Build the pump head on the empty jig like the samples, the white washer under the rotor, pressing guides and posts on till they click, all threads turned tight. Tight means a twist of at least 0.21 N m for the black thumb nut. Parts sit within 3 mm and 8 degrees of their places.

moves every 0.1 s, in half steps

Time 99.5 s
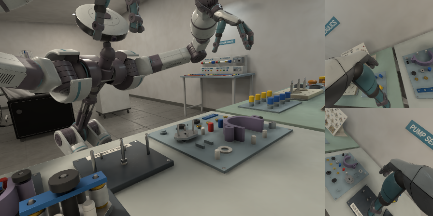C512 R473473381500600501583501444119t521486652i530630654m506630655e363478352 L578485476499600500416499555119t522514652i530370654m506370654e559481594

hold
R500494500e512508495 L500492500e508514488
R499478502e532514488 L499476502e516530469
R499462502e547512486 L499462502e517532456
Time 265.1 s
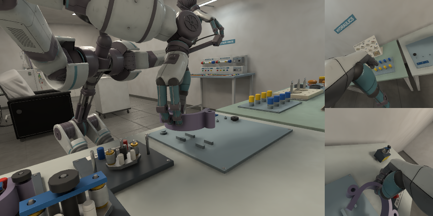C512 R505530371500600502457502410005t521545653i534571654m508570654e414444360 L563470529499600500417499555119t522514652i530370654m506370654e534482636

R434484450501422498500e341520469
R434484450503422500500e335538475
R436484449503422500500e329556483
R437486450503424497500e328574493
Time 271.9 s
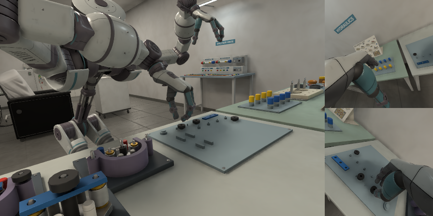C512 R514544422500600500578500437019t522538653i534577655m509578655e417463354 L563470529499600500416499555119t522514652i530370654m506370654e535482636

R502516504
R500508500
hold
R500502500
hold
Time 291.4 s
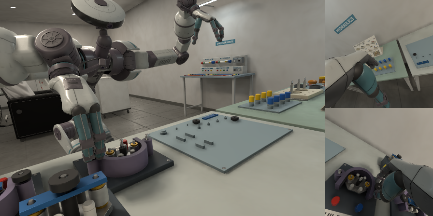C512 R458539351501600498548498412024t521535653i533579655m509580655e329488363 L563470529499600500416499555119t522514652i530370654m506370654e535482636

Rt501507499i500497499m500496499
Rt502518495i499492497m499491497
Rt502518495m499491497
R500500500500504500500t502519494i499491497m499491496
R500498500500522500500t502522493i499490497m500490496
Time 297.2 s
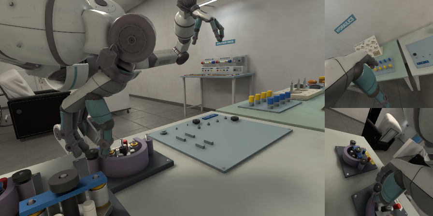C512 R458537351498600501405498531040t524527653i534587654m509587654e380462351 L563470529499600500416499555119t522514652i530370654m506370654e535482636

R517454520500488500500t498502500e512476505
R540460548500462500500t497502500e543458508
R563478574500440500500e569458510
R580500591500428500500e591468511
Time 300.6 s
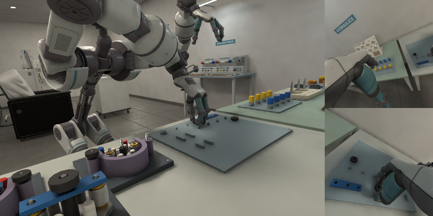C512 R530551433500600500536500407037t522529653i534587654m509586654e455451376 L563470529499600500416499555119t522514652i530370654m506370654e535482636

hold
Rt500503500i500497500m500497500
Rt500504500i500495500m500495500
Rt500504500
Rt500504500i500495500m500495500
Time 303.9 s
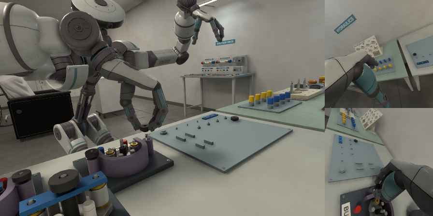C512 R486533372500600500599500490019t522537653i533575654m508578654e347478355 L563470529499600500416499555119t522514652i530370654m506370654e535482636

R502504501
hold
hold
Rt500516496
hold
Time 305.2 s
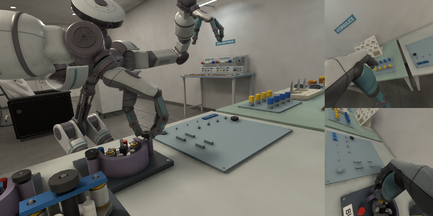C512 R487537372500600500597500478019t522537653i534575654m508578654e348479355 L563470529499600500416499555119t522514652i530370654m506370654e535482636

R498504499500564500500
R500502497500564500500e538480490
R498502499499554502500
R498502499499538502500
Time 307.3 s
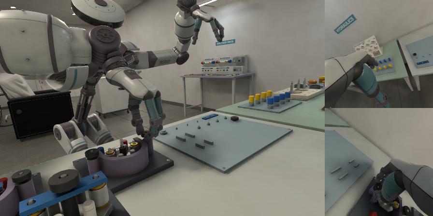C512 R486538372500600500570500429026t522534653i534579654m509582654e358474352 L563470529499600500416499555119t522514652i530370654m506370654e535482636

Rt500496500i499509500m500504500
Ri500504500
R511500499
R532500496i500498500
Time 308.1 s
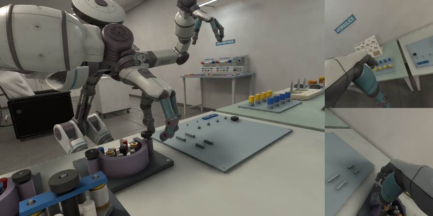C512 R496538369500600500570500429038t525527654i534585655m509586654e367472351 L563470530499600500416499555119t522514652i530370654m506370654e535482636

R503500460t496510499
R483502461t494508499
R466502473t491505499
R458502493t492499499
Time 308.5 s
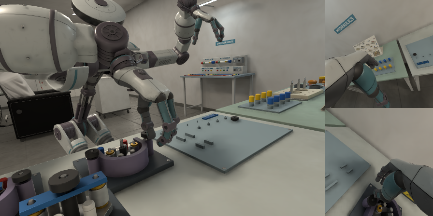C512 R492538362500600500570500428025t522540652i534585655m509586654e363473351 L563470529499600500417499555119t522514652i530370654m506370654e535482636

R463500512t494495500
R472500526t497492501
R485502532t500490502
R499502534t503489502
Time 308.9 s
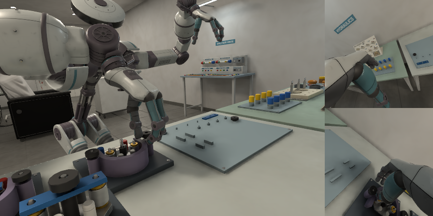C512 R487538367500600500570500429031t513534652i534585655m509586654e357475352 L563470529499600500417499555119t522514652i530370654m506370654e535482636

R514502533t506490502
R527502524t509495502e538482493
R535502509t509500501e538478493
R535500493t508504500
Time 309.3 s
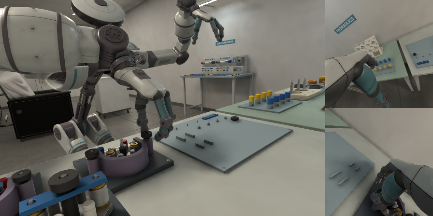C512 R493538371500600500570500429044t521521654i534585655m509586654e364472351 L563470530499600500416499555119t522514652i530370654m506370654e535482636

R527500478t506508500
R518500468t502510499
R502500462t499511499
R483500464t495509499
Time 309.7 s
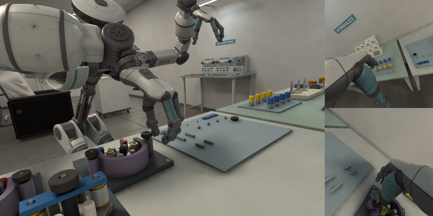C512 R496538366500600500570500429035t530530654i534585655m509586654e367472351 L563470530499600500416499555119t522514652i530370654m506370654e535482636

R467502474t492505499
R460502494t491500500
R461502511t492495500
R470502525t494490501
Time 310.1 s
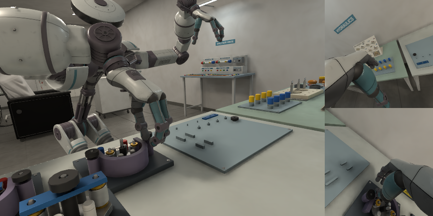C512 R488538363500600500570499428023t519542651i534585655m509586654e359475352 L563470529499600500417499555119t522514652i530370654m506370654e535482636

R484502534t497486502
R500502537t501485503
R515504534t505488503e528484495
R527504524t508493502
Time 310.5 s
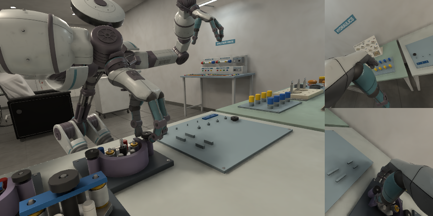C512 R488538369500600500570500429039t514526653i534585655m509586654e360474352 L562469529499600500417499555119t522514652i530370654m506370654e535482636

R533500508t508499501
R533500492t507503500
R527500478t505507499
R518500468t503510499
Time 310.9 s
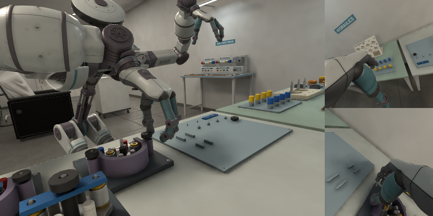C512 R496538368500600500570500429044t527521654i534585655m509586654e367472351 L563470530499600500416499555119t522514652i530370654m506370654e535482636

R503500463t499512498
R485502463t495511498
R468502472t491509498
R457500492t488503499
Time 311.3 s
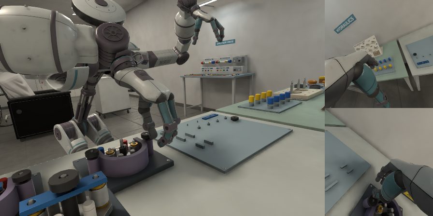C512 R494538363500600500570500428027t528538652i534585655m509586654e363474351 L563470529499600500416499555119t522514652i530370654m506370654e535482636

R458502511t490497501
R469502526t492492502
R484502534t496488503e490496502
R501504535t501488503e510486498
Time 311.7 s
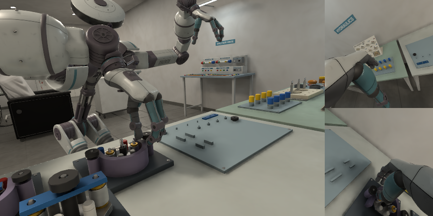C512 R487538366500600500570499429028t514537651i534585655m509586654e357475352 L563469529499600500417499555119t522514652i530370654m506370654e535482636

R505502534t505489502e514492496
R499502526t508494501e507498498
R492502515t508498501
R492500506t504502500
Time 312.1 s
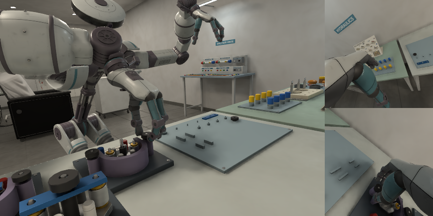C512 R487539372500600500570500429039t521526654i534585655m509586654e359474352 L563470529499600500416499555119t522514652i530370654m506370654e535482636

Rt502504500
hold
R500500500
hold
hold
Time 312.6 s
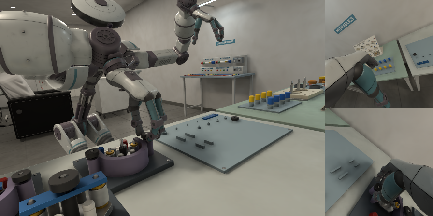C512 R486538372500600500570500429035t522530654i534585655m509586654e358474352 L563470529499600500416499555119t522514652i530370654m506370654e535482636

hold
R499500502
hold
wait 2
R521500497
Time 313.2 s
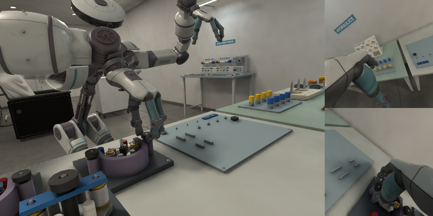C512 R486538372500600500570500429035t522530654i534585655m509586654e358474352 L563470529499600500416499555119t522514652i530370654m506370654e535482636

R542502494
R545502489
R536500481t500504499
R524500470t499507499
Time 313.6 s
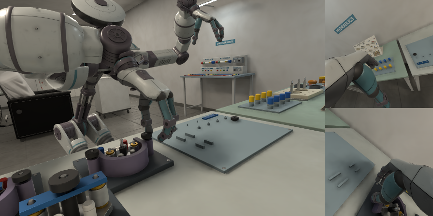C512 R495539370500600500570500429041t524524654i534585655m509586654e367472351 L563470530499600500416499555119t522514652i530370654m506370654e535482636

R510502461t497509498
R492502461t495508498
R474502466t491507498e462504507
R461502484t490502499
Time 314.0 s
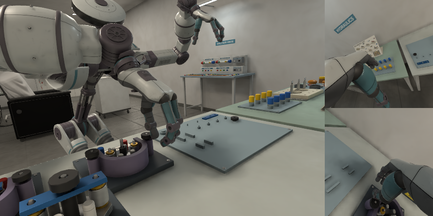C512 R494539363500600500570500428028t524537652i534585655m509586654e364473351 L563470529499600500416499555119t522514652i530370654m506370654e535482636

R460498503t493497500
R473486506t495494501
R488476511t498492502
R488482535t501493502
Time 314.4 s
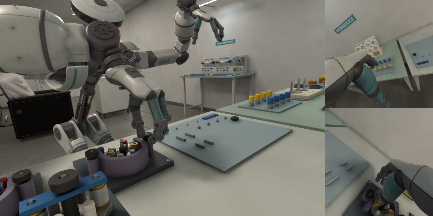C512 R489536364500600500570500429031t517534652i534585655m509586654e358474352 L563470529499600500417499555119t522514652i530370654m506370654e535482636

R484498558t504497501
R487512545
R494520516t503500500
R499518502
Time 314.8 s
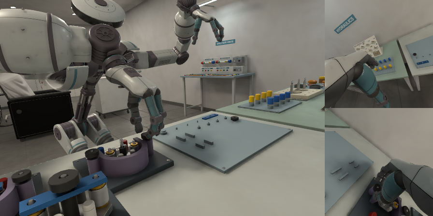C512 R486537372500600499570499429034t521531653i534585655m509586654e358474352 L563470529499600500416499555119t522514652i530370654m506370654e535482636

R501510498
R501504498
R500502500
hold
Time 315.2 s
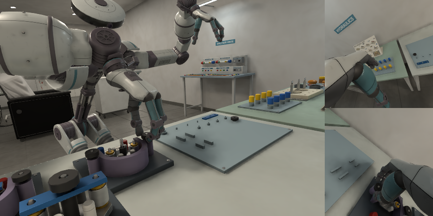C512 R486539372500600500570500429034t521531653i534585655m509586654e358475352 L563470529499600500416499555119t522514652i530370654m506370654e535482636

hold
hold
R500502500498506499500t500503500i500497500m500497500
R502502501498512496500t500504500i500495500m500495500
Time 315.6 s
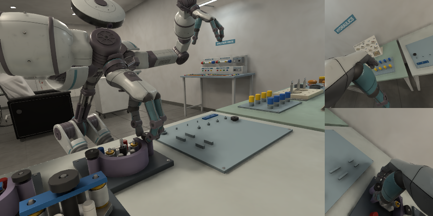C512 R486539372501600499568499427032t521532653i534584655m509584654e359475352 L563470529499600500416499555119t522514652i530370654m506370654e535482636

R502500501498514499500t500504500
R500500500500516500500t500504500i500495500m500495500e523486499
R500502500500532500500t500503500i500495500m500495500
R502500501500552500500t500499500i500495500m500495500
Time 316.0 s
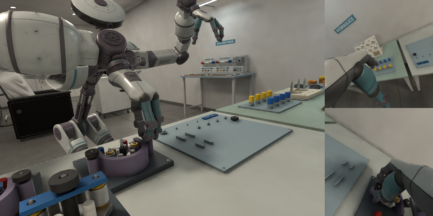C512 R486539372502600499556498417023t521535653i534579655m509579654e363473351 L563470529499600500416499555119t522514652i530370654m506370654e535482636

R502502501500574500500i500501500m500499500
R502502501499592502500t502512497i499494498m500495498e621462492
R502500501500598503500t503526492i498488496m500489495
R503500503500600503500t504535487i497483494m499484492e627462507
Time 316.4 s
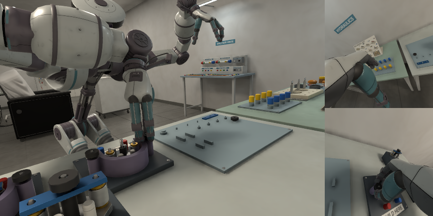C512 R486539372502600499496499400019t521537653i534577654m509577654e385467350 L563470529499600501416499555119t522514652i530370654m506370654e535482636

R503500500500600503500t504532488e617444518
R503500500500600503500i497484494m499484493e601444522
R500498500502600504500e585452524
R500498500502598504500e564468518
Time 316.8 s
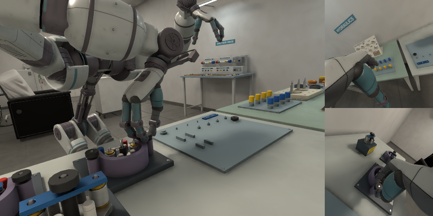C512 R487539372500600499423499436017t520539652i534576654m508577654e406456354 L563470529499600501416499555119t522514652i530370654m506370654e535482636

R500500500500598503500t505532488
R500500500502598501500e527510502
R500498500502598501500
R500498500502598501500e494514495
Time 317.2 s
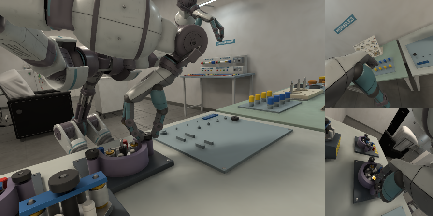C512 R487539372498600500400498505017t519539652i534576654m508577654e412457355 L563470529499600500416499555119t522514652i530370654m506370654e535482636

R500498500503588500500
R499498502503576500500e477510493
R499498502500556500500t508531488
R500498503500536500500
